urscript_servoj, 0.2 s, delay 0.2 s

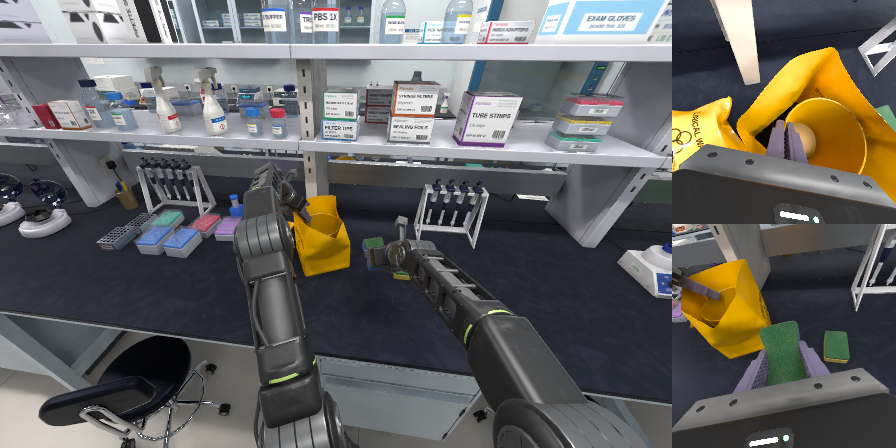R joints -57 64 -1 60 -1 23 -12, 479 464 188, 33 70 -64, 91 -42 0, 49. L joints 64 29 1 53 18 61 -56, 420 776 172, 52 13 -85, 28 -96 2, 4. Torso joints 540. Camera 25 74 715, 49 65 -58, 80 -60 0
servoj([-0.9879, 1.1152, -0.0254, 1.0403, -0.0175, 0.4074, -0.2028]) # right
rq_move(141) # right
servoj([1.1191, 0.5004, 0.0123, 0.9302, 0.3189, 1.0598, -0.9858]) # left
rq_move(246) # left
set_torso([0.540])

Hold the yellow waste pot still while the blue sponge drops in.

servoj([-1.0418, 1.0489, -0.0066, 1.1390, -0.0067, 0.0850, -0.1752]) # right
rq_move(144) # right
servoj([1.1224, 0.3983, 0.0171, 1.1050, 0.3278, 0.9937, -1.0112]) # left
rq_move(243) # left
